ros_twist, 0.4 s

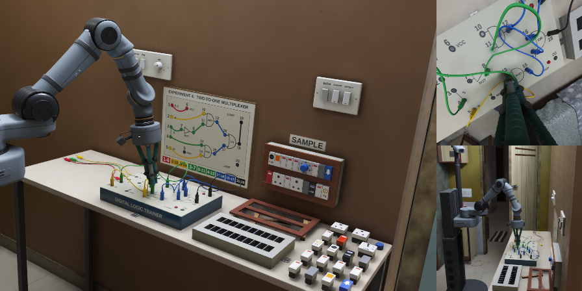R 537 -223 95, 4 -17 -98, 19 -97 18, 5. Base. Camera -688 -1132 682, 84 46 -28, 49 -87 7

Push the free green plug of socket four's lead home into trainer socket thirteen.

twist: {linear: {x: 0.000, y: 0.001, z: -0.037}, angular: {x: 0.00, y: 0.00, z: 0.00}}
gripper: {position: 0.000}
cmd_vel: {linear: {x: 0.000, y: 0.000}, angular: {z: 0.000}}
